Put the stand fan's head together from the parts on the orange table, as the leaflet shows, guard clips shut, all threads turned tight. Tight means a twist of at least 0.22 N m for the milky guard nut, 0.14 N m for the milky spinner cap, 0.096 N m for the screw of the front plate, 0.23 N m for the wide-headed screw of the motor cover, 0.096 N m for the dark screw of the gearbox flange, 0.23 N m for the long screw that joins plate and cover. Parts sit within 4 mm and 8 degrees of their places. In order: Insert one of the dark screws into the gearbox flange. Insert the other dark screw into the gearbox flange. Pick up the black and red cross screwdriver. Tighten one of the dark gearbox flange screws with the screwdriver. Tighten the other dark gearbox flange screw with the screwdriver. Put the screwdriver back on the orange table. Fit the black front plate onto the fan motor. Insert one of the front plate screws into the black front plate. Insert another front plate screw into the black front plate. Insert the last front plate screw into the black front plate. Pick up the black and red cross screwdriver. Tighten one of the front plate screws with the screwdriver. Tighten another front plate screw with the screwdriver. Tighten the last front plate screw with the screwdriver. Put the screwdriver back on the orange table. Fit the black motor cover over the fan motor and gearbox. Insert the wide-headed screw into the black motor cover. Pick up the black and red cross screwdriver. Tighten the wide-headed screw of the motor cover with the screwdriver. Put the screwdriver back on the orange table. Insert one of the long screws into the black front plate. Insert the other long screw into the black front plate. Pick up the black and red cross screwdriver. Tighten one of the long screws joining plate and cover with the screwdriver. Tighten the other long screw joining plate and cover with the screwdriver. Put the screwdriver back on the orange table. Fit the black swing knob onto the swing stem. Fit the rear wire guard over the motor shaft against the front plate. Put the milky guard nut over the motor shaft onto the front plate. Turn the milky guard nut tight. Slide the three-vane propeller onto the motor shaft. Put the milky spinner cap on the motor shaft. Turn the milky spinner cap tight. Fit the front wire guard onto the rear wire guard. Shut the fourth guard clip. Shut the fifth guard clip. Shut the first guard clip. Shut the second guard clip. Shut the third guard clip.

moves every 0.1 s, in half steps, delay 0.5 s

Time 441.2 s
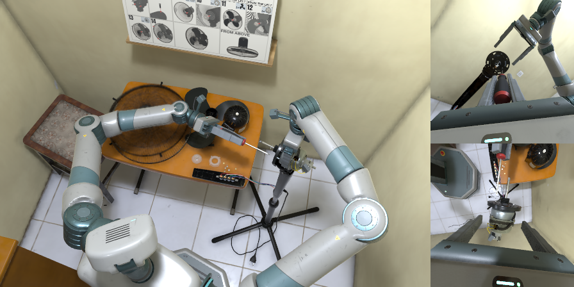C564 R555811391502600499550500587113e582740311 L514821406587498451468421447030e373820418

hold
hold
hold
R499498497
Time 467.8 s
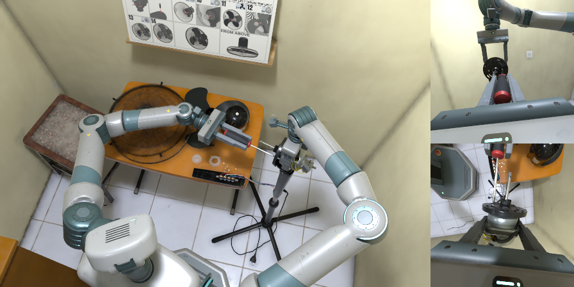C564 R555823390502600499551500586082e584746311 L519820403587498451451513414030e377822418

L506500494628496427500
L506500494628496427500
L506500494628496427500
L505500496628496427500
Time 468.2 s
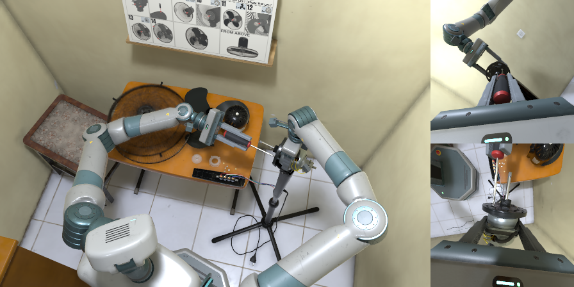C564 R555823390502600499551500586082e584746311 L519820403587498450471580447030e379832413

L505500496628496427500
L507500497628496427500
L507500497628496427500
L507498497628496427500
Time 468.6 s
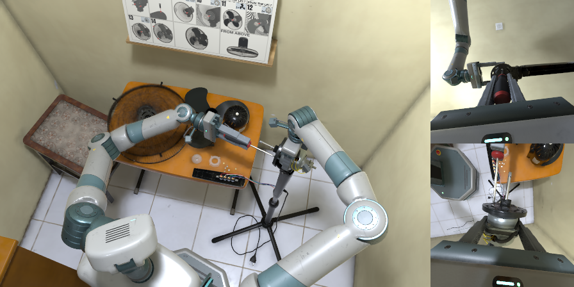C564 R555823390502600499551500586082e584746311 L519820403587498450509599512030e382840408

L507498497628496427500
L505498496628496427500
L505498496628496427500
L505498496628496427500
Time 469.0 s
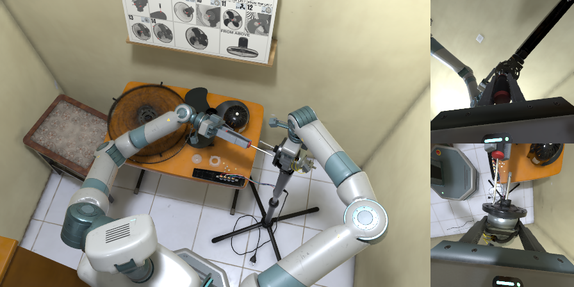C564 R555823390502600499551500586082e584746311 L519820403587498450541559570030e386848403

L505496496628496427500
L505496496628496427500
L505496496623496431500
L505498496591496448500
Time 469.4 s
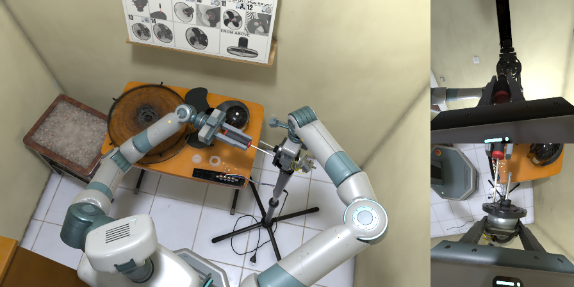C564 R555823390502600499551500586082e584746311 L519820403587498450549483586030e391854399

hold
L505498496523498486500
hold
hold
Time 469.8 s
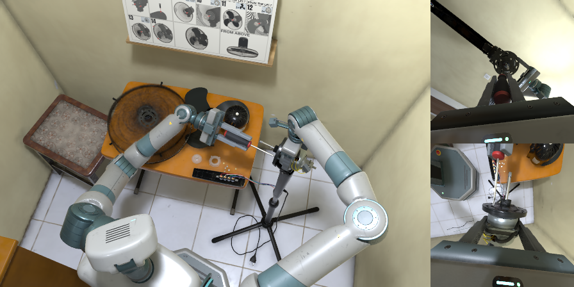C564 R555823390502600499551500586082e584746311 L519820403587498451527418551030e396858395

hold
L498498499
L492498502494500501500
L491500504461500521500
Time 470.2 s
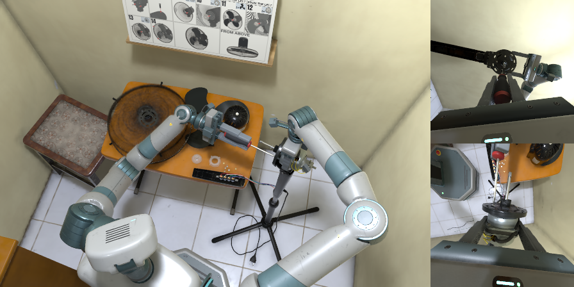C564 R555823390502600499551500586082e584746311 L519820403587498451516406531030e398859393

L492500502424502542500
L496500500395502559500
L497498498382502565500
L497500498377504569500
L497498498374504570500
